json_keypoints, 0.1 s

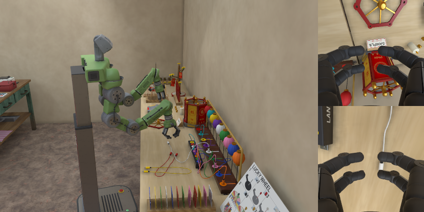R 508 -131 65, 14 -14 -98, -99 1 -14, 21, tips 18 -19 131, 18 18 130, -18 19 131, -18 -19 131. L 562 248 233, 29 3 -96, 33 94 13, 21, tips 19 18 131, 18 -18 131, -18 -19 131, -18 19 131. Base. Camera -169 -1919 1019, 29 89 -34, 95 -31 0
{"right": {"points": [491.4, -113.8, 182.8, 528.6, -130.7, 68.1, 487.8, -130.4, 62.3], "thumb": [18.3, -18.7, 131.0], "index": [18.4, 18.5, 130.5], "middle": [-18.4, 18.9, 130.7], "ring": [-18.4, -18.9, 130.5]}, "left": {"points": [526.6, 243.4, 347.6, 568.4, 266.5, 235.6, 555.1, 228.6, 230.2], "thumb": [19.0, 18.3, 130.8], "index": [18.4, -18.3, 130.7], "middle": [-18.4, -18.7, 131.1], "ring": [-18.4, 18.8, 130.7]}, "base": [0.0, 0.0, 0.000]}

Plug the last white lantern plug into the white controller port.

{"right": {"points": [491.4, -114.7, 182.3, 524.7, -128.6, 66.0, 483.4, -127.6, 61.5], "index": [18.4, 18.4, 130.5], "middle": [-18.4, 18.7, 130.6], "ring": [-18.4, -18.7, 130.4]}, "left": {"points": [527.0, 243.2, 347.4, 568.8, 266.3, 235.5, 555.6, 228.4, 230.1], "thumb": [19.1, 18.2, 130.6], "index": [18.4, -18.2, 130.7], "middle": [-18.4, -19.1, 131.1], "ring": [-18.4, 19.2, 130.7]}}
